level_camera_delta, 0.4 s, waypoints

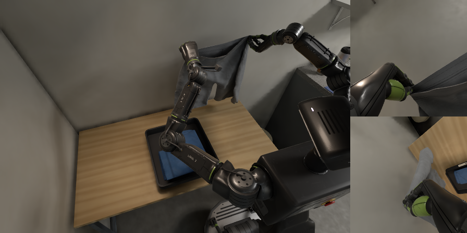R 393 471 957, -50 -3 86, -1 100 2, 0, tips 14 46 123, 22 51 126, 4 51 127, -12 47 122, -27 48 109. L 52 476 859, -14 49 86, 10 87 -48, 0, tips 12 -43 123, 21 -48 125, 4 -51 127, -12 -47 122, -27 -49 109. Base. Camera 1029, -3 75 66, 100 4 0

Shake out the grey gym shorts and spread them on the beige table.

R500498501500501501500t507538474i496472485m502485491r500501500l500500500 L499498500501499500500t510459473i496525485m501517490r500499500l500500500 B500500500
